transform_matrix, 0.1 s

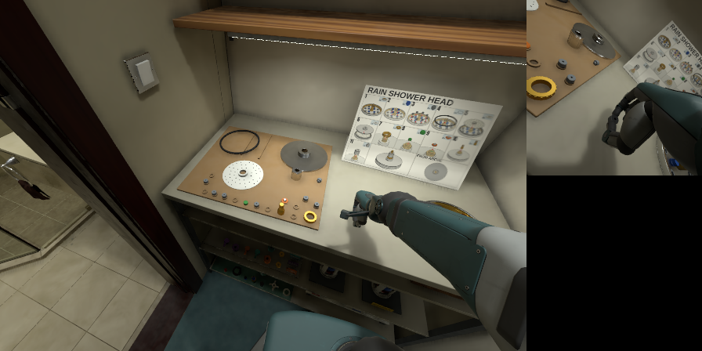R 423 5 44, 2 1 -100, 100 -4 2, 4, tips 18 33 107, 18 59 108, 6 44 64. Base. Camera 18 193 581, 68 17 -71, 24 -97 0
matrix: 0.040 0.999 0.018 0.423 0.999 -0.040 0.007 0.005 0.008 0.018 -1.000 0.044; gripper: 0.004; thumb: 0.018 0.033 0.107; index: 0.018 0.059 0.108; middle: 0.006 0.044 0.064
base: 0.000 0.000 0.000

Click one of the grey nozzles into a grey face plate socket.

matrix: 0.196 0.980 0.020 0.415 0.981 -0.196 -0.004 -0.056 0.000 0.021 -1.000 0.044; gripper: 0.000; thumb: 0.018 0.035 0.105; index: 0.019 0.055 0.107
